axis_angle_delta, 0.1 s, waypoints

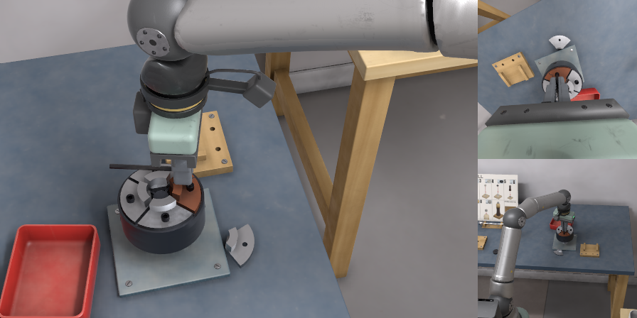R 573 -252 139, 0 0 -100, 29 96 0, 4. Camera 638 256 768, -16 -62 -77, -97 24 1

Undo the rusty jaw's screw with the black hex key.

position: 0.0 0.2 0.0; rotation: 0.03 0.01 1.00 15.3; gripper: 0.0
